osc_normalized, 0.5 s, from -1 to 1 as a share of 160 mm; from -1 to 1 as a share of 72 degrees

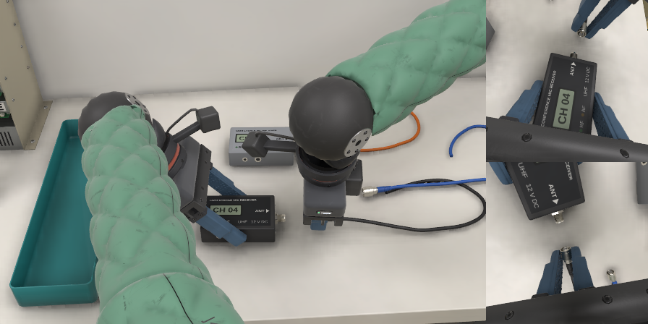R 786 168 30, 17 -20 -96, 60 -76 26, 14. L 875 235 20, -50 -45 -74, -66 75 0, 65. Camera 471 629 598, 53 -54 -65, -73 -68 -3

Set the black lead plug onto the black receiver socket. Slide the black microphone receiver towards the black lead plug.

[0.113, 0.099, -0.047, -0.221, -0.172, 0.028, 1.00, -0.005, 0.004, -0.004, 0.000, 0.000, 0.000, -0.02]
